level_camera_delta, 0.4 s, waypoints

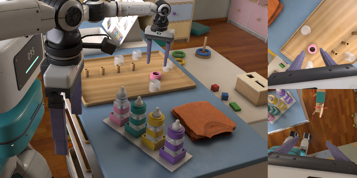R -118 437 546, 0 100 0, -6 0 -100, 128. L 142 661 1344, -1 100 -1, -96 0 27, 69. Base. Camera 760, 3 52 85, 100 -5 0

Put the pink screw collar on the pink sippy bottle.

R500500500500500500500 L508530529501490500500 B499500500
